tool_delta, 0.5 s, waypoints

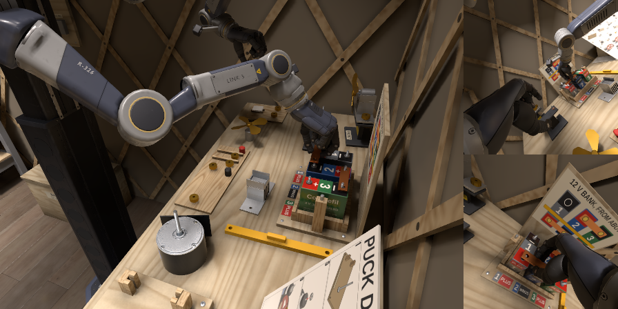R 192 438 634, 2 100 1, 94 -2 -34, 15, tips 16 32 124, 24 62 125, 6 62 125, -10 42 56, -22 42 51. L 59 314 920, 37 85 -37, -60 52 60, 31, tips 15 -15 125, 15 -78 125, 6 -43 74, -10 -41 66, -22 -39 59. Base. Camera 574, -3 57 82, 100 5 0

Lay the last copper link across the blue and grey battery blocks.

R499500516500499500485t501513496i499494498m499494497r500500500l501499500 L500500500500500500499t500501500i500500500m500499499r500500499l500500499 B500500500
